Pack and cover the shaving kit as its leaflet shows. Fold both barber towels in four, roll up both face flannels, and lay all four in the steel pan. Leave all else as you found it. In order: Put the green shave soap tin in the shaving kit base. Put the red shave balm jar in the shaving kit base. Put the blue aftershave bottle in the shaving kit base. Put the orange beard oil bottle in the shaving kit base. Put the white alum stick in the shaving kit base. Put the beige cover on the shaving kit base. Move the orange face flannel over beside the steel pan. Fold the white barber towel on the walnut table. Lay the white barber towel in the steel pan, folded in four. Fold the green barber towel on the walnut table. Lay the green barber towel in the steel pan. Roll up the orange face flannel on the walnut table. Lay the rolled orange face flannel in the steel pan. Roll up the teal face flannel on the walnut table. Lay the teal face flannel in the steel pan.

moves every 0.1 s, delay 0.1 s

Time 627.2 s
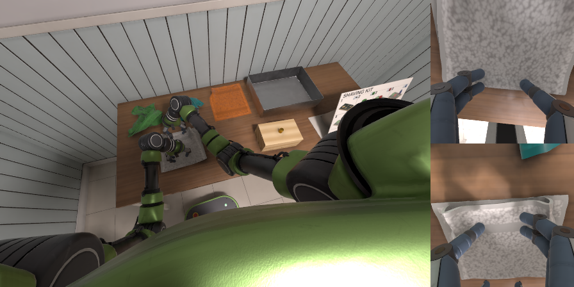C564 R443696360500600500595500531053t500464646i512534647m488534647e516639300 L453695323500600500595500531053t500536646i512466646m488465647e442653232

R499515498 L505518500
R500513499 L502516500
R500512499 L501513500
R501510499 L501511499
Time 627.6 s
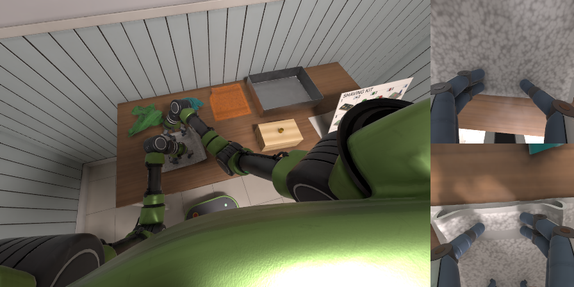C564 R442700360500600500595500531053t500464646i512534647m488534647e515639300 L454700323500600500595500531053t500536646i512466646m488465647e442653232

R501507499 L501507499
R501504499 L501505499
Ri500501500
hold
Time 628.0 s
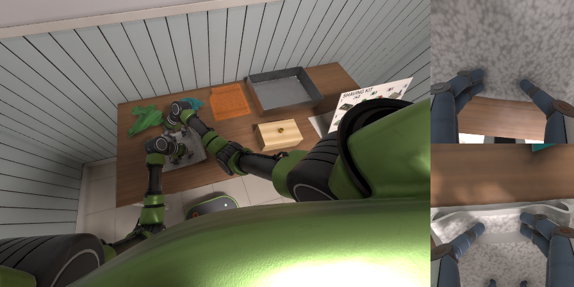C564 R442702361500600500595500531053t500464646i512534646m488535647e515639301 L454702323500600500595500531053t500536646i512465646m488465647e442653232

Lt500501500
Rt500499500
Rm500501500
Li500499501
Rt500500499m500500501
Rt500508499i500495500m500494500 Lt500493499i500505500m500506500
Rt500515497i500489498m500488498 Lt500485497i500511498m500511498
Rt500521495i500484497m500483496 Lt500480495i500516497m500516497
Rt500517496i500485498m500485497 Lt500483495i500515497m500515497
